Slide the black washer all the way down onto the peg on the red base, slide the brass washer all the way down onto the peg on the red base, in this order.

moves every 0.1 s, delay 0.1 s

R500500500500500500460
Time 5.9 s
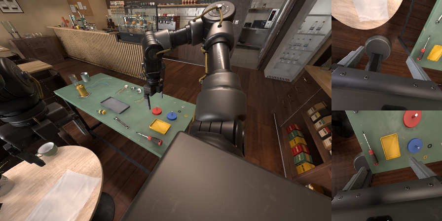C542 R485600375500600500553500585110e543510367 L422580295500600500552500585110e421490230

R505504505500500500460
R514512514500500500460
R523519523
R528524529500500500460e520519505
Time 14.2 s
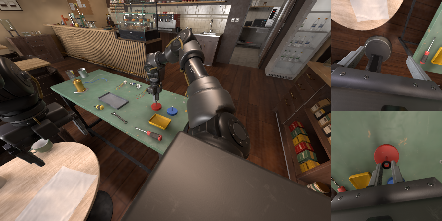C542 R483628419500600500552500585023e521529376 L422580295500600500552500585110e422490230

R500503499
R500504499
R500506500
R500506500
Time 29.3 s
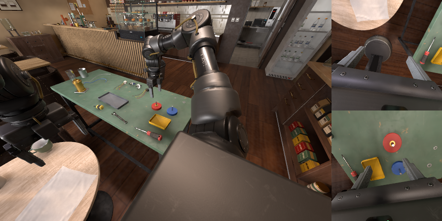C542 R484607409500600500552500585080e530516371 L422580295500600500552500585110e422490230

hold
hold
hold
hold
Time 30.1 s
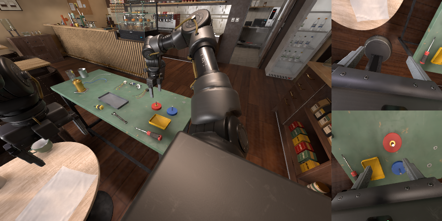C542 R484607409500600500552500585080e530516371 L422580295500600500552500585110e421490230

hold
hold
hold
hold
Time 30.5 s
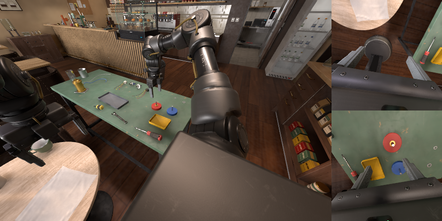C542 R484607409500600500552500585080e530516371 L422580295500600500552500585110e421490230

done
